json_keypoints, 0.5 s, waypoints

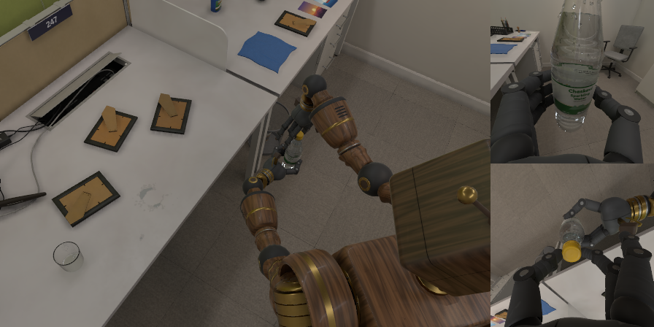R 713 -45 1002, 0 0 -100, -29 96 0, 24, tips 0 -22 144, 23 78 146, 0 19 146, -23 78 146. L 710 -42 861, 53 -84 -14, -85 -53 0, 53, tips 0 37 144, 23 -34 146, 0 -34 146, -23 -34 146. Camera -77 470 2086, 53 -22 -82, -25 -96 9
{"right": {"points": [713.4, -45.1, 1121.5, 719.7, -65.8, 1001.5, 706.8, -23.9, 1001.6], "thumb": [0.0, -22.3, 144.2], "index": [23.0, 77.9, 145.6], "middle": [0.0, 19.3, 145.9], "ring": [-23.0, 77.9, 145.6]}, "left": {"points": [647.3, 58.4, 877.8, 679.5, -61.6, 860.8, 741.3, -22.9, 860.7], "thumb": [0.0, 37.1, 144.5], "index": [23.0, -33.6, 146.5], "middle": [0.0, -33.6, 146.5], "ring": [-23.0, -33.6, 146.5]}}

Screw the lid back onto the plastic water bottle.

{"right": {"points": [711.5, -47.2, 1121.3, 701.8, -57.8, 1001.3, 721.2, -36.1, 1001.3], "thumb": [0.0, 5.6, 131.3], "index": [23.0, 77.8, 145.6], "middle": [0.0, -21.7, 122.0], "ring": [-23.0, 77.8, 145.6]}, "left": {"points": [646.5, 58.0, 880.1, 685.0, -58.1, 863.2, 734.2, -27.3, 863.2], "thumb": [0.0, 6.8, 135.6], "index": [23.0, -17.3, 143.3], "middle": [0.0, -17.3, 143.3], "ring": [-23.0, -17.3, 143.2]}}
